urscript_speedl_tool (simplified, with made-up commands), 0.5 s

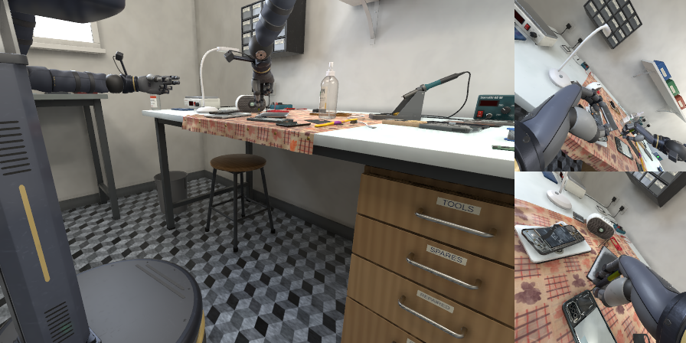R 5 40 998, 1 98 19, 7 -19 98, 2, tips 15 39 124, 24 57 125, 5 55 124, -10 43 56, -22 42 51. L -338 -49 1103, 95 0 -33, -33 0 -95, 35, tips 15 -22 124, 24 -72 125, 6 -72 125, -10 -40 66, -22 -39 59. Base. Camera 856, 0 29 96, 100 0 0

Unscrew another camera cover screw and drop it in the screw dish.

right: speedl(in_tool([-0.004, 0.001, 0.000, 0.01, 0.15, -0.79]), a=5)
right: rq_move(255)
right: set_thumb([0.000, 0.000, 0.000])
right: set_index([0.000, 0.000, 0.000])
right: set_middle([0.000, 0.000, 0.000])
right: set_ring([0.000, 0.000, 0.000])
right: set_little([0.000, 0.000, 0.000])
left: speedl(in_tool([0.000, 0.000, 0.000, 0.00, 0.00, 0.00]), a=5)
left: rq_move(163)
left: set_thumb([0.000, 0.000, 0.000])
left: set_index([0.000, 0.000, 0.000])
left: set_middle([0.000, 0.000, 0.000])
left: set_ring([0.000, 0.000, 0.000])
left: set_little([0.000, 0.000, 0.000])
set_base([0.000, 0.000, 0.000])
